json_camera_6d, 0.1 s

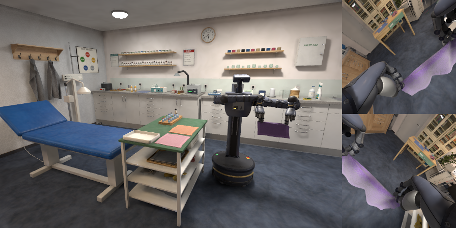R 822 63 1611, 0 98 22, -29 21 -93, 0, tips 15 47 121, 25 55 125, 1 52 124, -10 43 56, -22 42 51. L 1004 82 1527, 0 97 23, 57 -19 80, 0, tips 18 -43 123, 21 -59 126, 8 -53 123, -10 -42 56, -22 -42 51. Base. Camera 625, -1 -97 -24
{"right": {"position": [0.822, 0.063, 1.611], "rotation": [0.956, 0.061, -0.287, -0.293, 0.213, -0.932], "gripper": 0.000, "thumb": [0.015, 0.047, 0.121], "index": [0.025, 0.055, 0.125], "middle": [0.001, 0.052, 0.124], "ring": [-0.010, 0.043, 0.056], "little": [-0.022, 0.042, 0.051]}, "left": {"position": [1.004, 0.082, 1.527], "rotation": [-0.822, -0.130, 0.554, 0.569, -0.185, 0.801], "gripper": 0.000, "thumb": [0.018, -0.043, 0.123], "index": [0.021, -0.059, 0.126], "middle": [0.008, -0.053, 0.123], "ring": [-0.010, -0.042, 0.056], "little": [-0.022, -0.042, 0.051]}, "base": [0.000, 0.000, 0.000]}

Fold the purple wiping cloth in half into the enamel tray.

{"right": {"position": [0.822, 0.062, 1.612], "rotation": [0.956, 0.062, -0.288, -0.294, 0.212, -0.932], "gripper": 0.000, "thumb": [0.019, 0.071, 0.107], "index": [0.020, 0.039, 0.118], "middle": [0.005, 0.039, 0.116], "ring": [-0.010, 0.043, 0.056], "little": [-0.022, 0.042, 0.051]}, "left": {"position": [1.004, 0.081, 1.527], "rotation": [-0.823, -0.129, 0.554, 0.568, -0.184, 0.802], "gripper": 0.000, "thumb": [0.020, -0.072, 0.107], "index": [0.020, -0.040, 0.118], "middle": [0.005, -0.043, 0.116], "ring": [-0.011, -0.043, 0.056], "little": [-0.021, -0.042, 0.051]}, "base": [0.027, -0.001, -0.076]}
